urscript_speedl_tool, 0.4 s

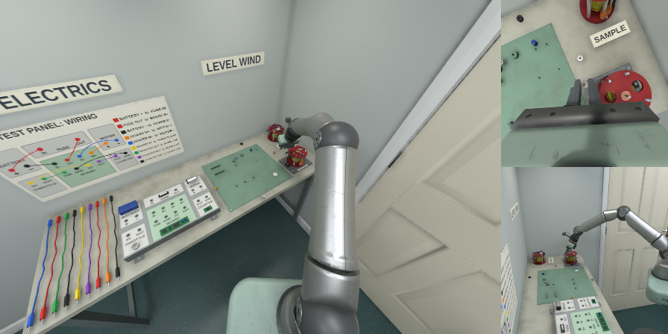R 189 605 760, -11 88 46, 97 -1 25, 13. Head 2 45. Camera 719, 0 71 70, 100 0 0

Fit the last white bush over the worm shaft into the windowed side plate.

speedl(in_tool([-0.083, 0.167, -0.102, 0.00, 0.00, 0.00]), a=5)
rq_move(255)
set_head([0.00, 0.00])
